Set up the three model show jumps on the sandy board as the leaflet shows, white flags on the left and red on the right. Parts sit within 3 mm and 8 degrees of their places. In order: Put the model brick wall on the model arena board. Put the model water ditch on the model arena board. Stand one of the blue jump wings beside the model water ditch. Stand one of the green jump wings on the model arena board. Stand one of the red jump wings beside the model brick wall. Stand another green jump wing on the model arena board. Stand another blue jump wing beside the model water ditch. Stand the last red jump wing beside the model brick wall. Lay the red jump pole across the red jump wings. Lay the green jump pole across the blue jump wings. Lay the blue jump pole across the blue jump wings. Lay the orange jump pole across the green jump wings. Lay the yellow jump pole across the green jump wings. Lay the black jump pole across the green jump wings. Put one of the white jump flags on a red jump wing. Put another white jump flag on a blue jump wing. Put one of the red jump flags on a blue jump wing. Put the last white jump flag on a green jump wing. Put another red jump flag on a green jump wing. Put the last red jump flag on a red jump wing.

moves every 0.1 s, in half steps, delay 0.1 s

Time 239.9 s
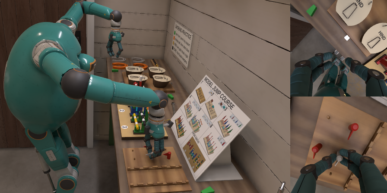C525 R523663466500600500557500418005t500488646i512510647m488510647e456584437 L462625660500600500581500441028t500523645i512478646m488478647e400563701

R500496500t500507497i500496498m500494498
R499478504500496500500
R495458511500486500500
R486450530500462502500
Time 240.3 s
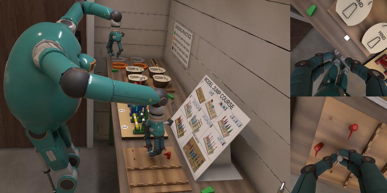C525 R522660466500600500559500419003t500489645i512510646m488508647e456583437 L462625660500600500581500441028t500523645i512478646m488478647e400563701

R475454552500438502500
R472464560500424500500
R474468562500418500500
R478472562500416502500
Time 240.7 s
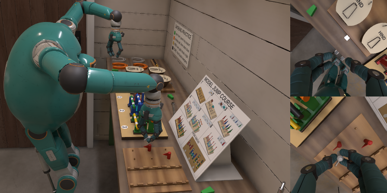C525 R517650477500600500590500457003t500489645i512510646m488508647e455579437 L462625660500600500581500441028t500523645i512478646m488478647e400563701

R486474560500418502500e520496511
R492476558500418502500e524496515
R494476555500416502500
R497476555500416502500
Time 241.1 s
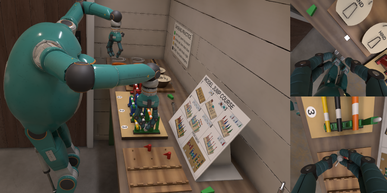C525 R514645490500600500598500519003t500489645i512510646m488508647e459579439 L462625660500600500581500441028t500523645i512478646m488478647e400563702

R499478555500418502500i500495498m500495498
R503478554502418500500
R506478556502416500500
R508478555500416502500
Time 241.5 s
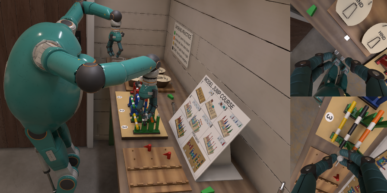C525 R514639502500600500568500573003t500489645i512510646m488508647e465580444 L462625660500600500581500441028t500523645i512478646m488478647e400563701

R512476555500418502500
R514476557500416500500e540500539
R518478560500416500500e541498545
R525476561500418500500
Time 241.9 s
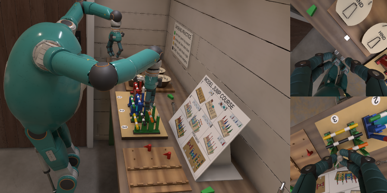C525 R517634515499600499510501599003t500489645i512510646m488508647e474582452 L462625660500600500581500441028t500523645i512478646m488478647e400563701

R529476563502418500500
R529484563502426500500
R526490557500440500500
R517508538500464500500
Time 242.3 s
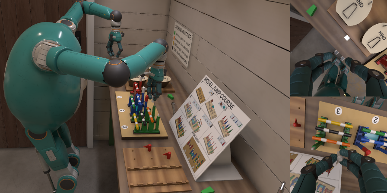C525 R523630529499600500454500589003t500489645i512510646m488508647e483583464 L462625660500600500581500441028t500523645i512478646m488478647e400563701

R508522517500482500500
R503520504
hold
hold
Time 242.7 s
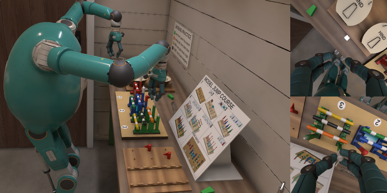C525 R524633532499600500443500582003t500489645i512510646m488508647e487585469 L462625660500600500581500441028t500523645i512478646m488478647e400563701

hold
R502500500502500502500t500505498m500496498
R502500500508498503500t500504499i500496499m500497499
R502502500508498503500
Ri500497499
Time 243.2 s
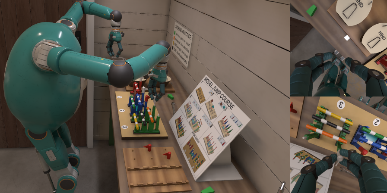C525 R525633533498600502443497582003t500489645i512510646m488508647e486585468 L462625660500600500581500441028t500523645i512478646m488478647e400563701

R500504500
R500506500
R500508500500500502500m500497499
R500510500t500503499
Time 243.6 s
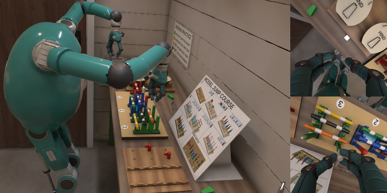C525 R525634532497600504442495582003t500489646i512510647m488509647e486586467 L462625660500600500581500441028t500523645i512478646m488478647e400563701

R500510500
R500508500
R500508500
R500510500
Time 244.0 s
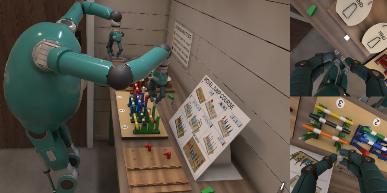C525 R525636532496600504442494582004t500489646i512510647m488509647e486587468 L462625660500600500581500441028t500523645i512478646m488478647e400563701

R500510500
R500510500
R500508500
hold
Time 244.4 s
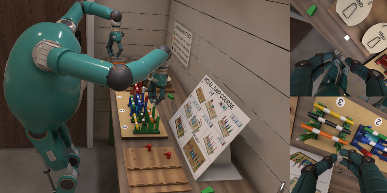C525 R525638532496600504443494582003t500489646i512510646m488509647e486588467 L462625660500600500581500441028t500523645i512478646m488478647e400563701

hold
R500506498t500502499i500498499m500499499
R500510498t500501500i500500501m500500501
R500512500t500498500i500502500m500502500
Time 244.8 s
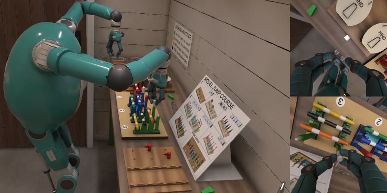C525 R525638533497600504442494582003t500489646i512510646m488508647e486588467 L462625660500600500581500441028t500523645i512478646m488478647e400563701

R500510500t500497500i500503500m500503500
R500506500t500496500i500504500m500504500
R500498500t500492500i500508500m500510500
R500474500t500491500i500508500m500510500
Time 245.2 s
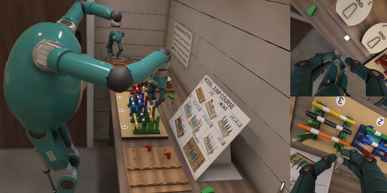C525 R525640533496600504443495582010t500486646i512514647m488512647e486589467 L462625660500600500581500441028t500523645i512478646m488478647e400563701

R501450496500504500500
R508454471498528500500e490468483
R512472444498552500500
R518492429498570502500
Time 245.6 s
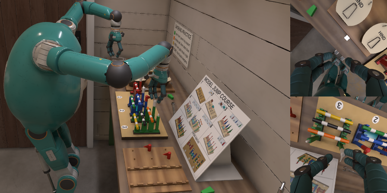C525 R526632528497600504455495589026t500478646i512520647m488521647e485585466 L462625660500600500581500441028t500523645i512478646m488478647e400563701

R520510429496580503500
R523516434496584503500
R526516438496584503500
R529514444496584501500
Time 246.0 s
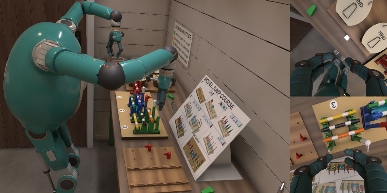C525 R531633513497600504514497599026t500477646i512521647m488521647e480583459 L462625660500600500581500441028t500523645i512478646m488478647e400563701

R531514445496584501500e490496489
R529514450496584501500e495496493
R530512451496584501500e495500495
R529514450498584500500e495502495
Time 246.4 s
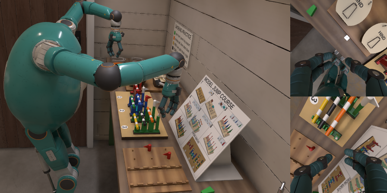C525 R537637501498600502571500571026t500477646i512521647m488521647e478583456 L462625660500600500581500441028t500523645i512478646m488478647e400563701

R527510448498584498500
R519514445496584501500
R512514444498584500500
R506514441498584498500
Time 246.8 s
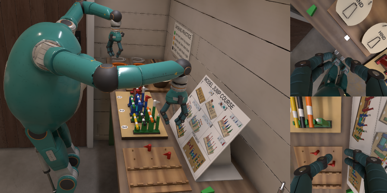C525 R542639490498600501599502514026t500477646i512521647m488521647e477584455 L462625660500600500581500441028t500523645i512478646m488478647e400563701

R499516437498584498500
R491520435498584498500
R485528437498584500500e472496472
R487540451498574500500
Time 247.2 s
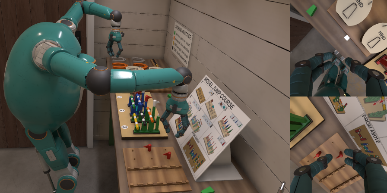C525 R542643476500600501587501452026t500477646i512521647m488521647e472585450 L462625660500600500581500441028t500523645i512478646m488478647e400563701

R491548465498562498500
R495544478500546498500
R497534492500528500500
R498520498500512500500
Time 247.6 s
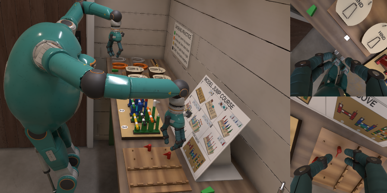C525 R540653469500600500560500420026t500477646i512521647m488521647e469586446 L462625660500600500581500441028t500523645i512478646m488478647e400563701

hold
R500500500
R500500500500500500500
R500504500
R500520502
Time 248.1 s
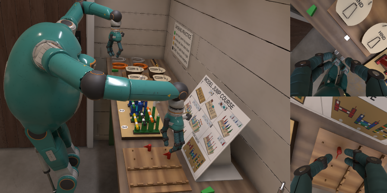C525 R540655469500600500557500418026t500477646i512521647m488521647e469587446 L462625660500600500581500441028t500523645i512478646m488478647e400563701

R498536502
R498540500
R500532500
R500518500
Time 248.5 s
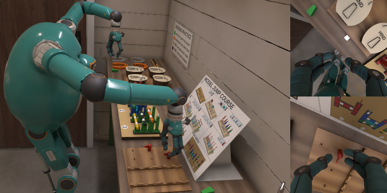C525 R540661469500600500557500418026t500477646i512521647m488521647e469590446 L462625660500600500581500441028t500523645i512478646m488478647e400563702

hold
hold
Rt500505500i500496500m500495500
Rt500506500i500495500m500494500
Rt500506500i500495500
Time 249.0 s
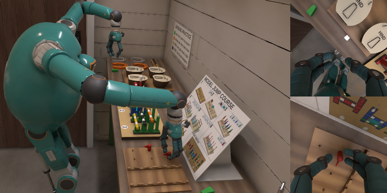C525 R540663469500600500557500418025t500478646i512520647m488520647e469591447 L462625660500600500581500441028t500523645i512478646m488478647e400563701

Rt500506500i500495500m500494500
Rt500506500i500495500m500494500
Rt500506500i500495500m500494500
Rt500506500i500495500m500494500
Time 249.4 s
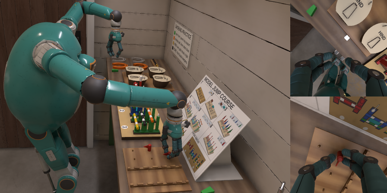C525 R540663469500600500557500418011t500486646i512514647m488513647e469591447 L462625660500600500581500441028t500523645i512478646m488478647e400563701

Rt500506500i500495500m500494500
Rt500502499i500499500m500498499
Rt500505497i500497498m500496497
Rt500508495i500495497m500494496
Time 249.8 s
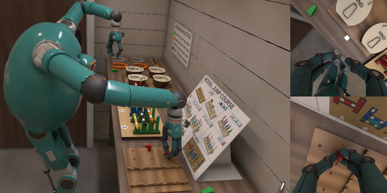C525 R540663469500600500557500418004t500489647i512511647m488510648e469591447 L462625660500600500581500441028t500523645i512478646m488478647e400563701

Rt500510496i500493497m500492497
R500496502500498500500
R499478504500494500500t500508497m500494498
R497460508500486500500
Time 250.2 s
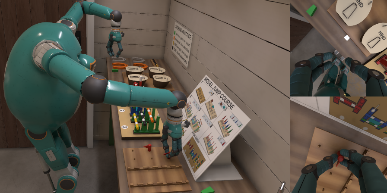C525 R540663469500600500558500418002t500491645i512511646m488508646e469591447 L462625660500600500581500441028t500523645i512478646m488478647e400563702

R495456519500462500500i500492497
R492460529500436500500
R491464536500422502500
R491470536500418502500e503482504
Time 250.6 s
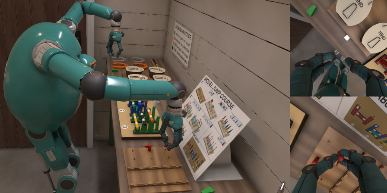C525 R538654473500600500578500438002t500491645i512511647m488508646e469588446 L462625660500600500581500441028t500523645i512478646m488478647e400563701

R491474534500418502500
R490474532500418500500
R490478532500418500500
R492476529500418500500
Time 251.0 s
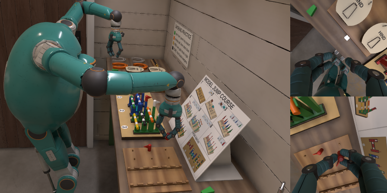C525 R536648481500600500600500496002t500491645i512511647m488508646e469585447 L462625660500600500581500441028t500523645i512478646m488478647e400563701

R492476531500418502500
R492478531500418502500
R492478531500418500500
R492478529500418500500e505488505
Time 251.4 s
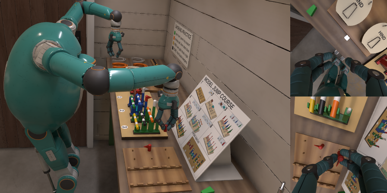C525 R534643487500600500583500555002t500491645i512511647m488508646e470584448 L462625660500600500581500441028t500523645i512478646m488478647e400563701

R492478529500418502500
R490478530500418502500
R491478534500418500500
R491478536500418500500
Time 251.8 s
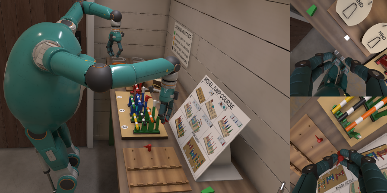C525 R532638494500600500535500594002t500491645i512511647m488508646e472582449 L462625660500600500581500441028t500523645i512478646m488478647e400563702

R489476536500416502500
R489476538500418502500
R489478540500428500500
R489484538500440500500e510492513
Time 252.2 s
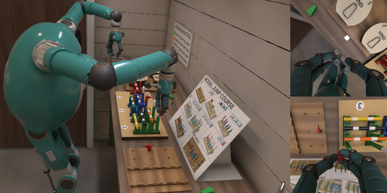C525 R530632502500600500473500596002t500491645i512511647m488508646e474582452 L462625660500600500581500441028t500523645i512478646m488478647e400563702

R493500525500460500500
R496516515500480500500
R499518506
hold
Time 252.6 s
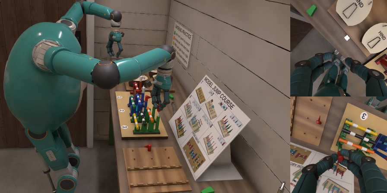C525 R528632508500600500444500583002t500491645i512511647m488508646e476582454 L462625660500600500581500441028t500523645i512478646m488478647e400563701

hold
hold
R500500498504502501500t500507497i500493497m500496498
R504500497509502505500t500506498i500494498m500497499
